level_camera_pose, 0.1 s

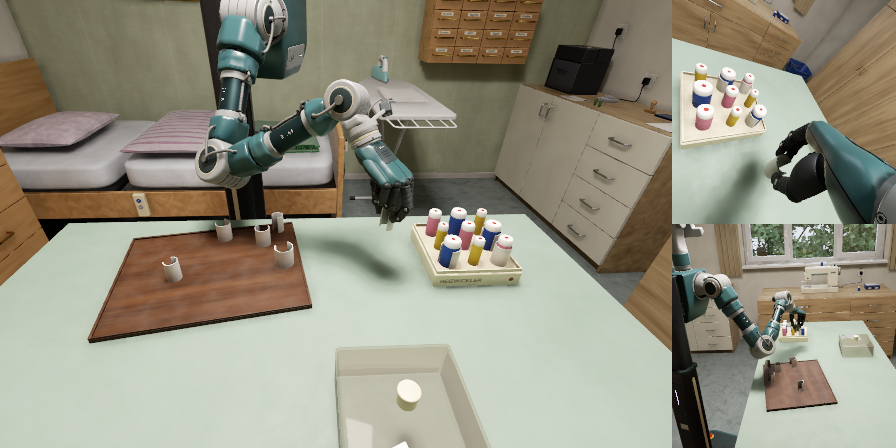R 112 338 580, 0 100 0, 75 0 -67, 22, tips 15 29 124, 24 65 126, 6 65 125, -10 42 56, -22 42 51. Base. Camera 487, 1 54 84, 100 -3 0
R528584395500600500575500433022t500500500i500500500m500500500r500500500l500500500 B500500500

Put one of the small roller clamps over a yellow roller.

R542584394500600500573500432007t501510498i499494499m500497499
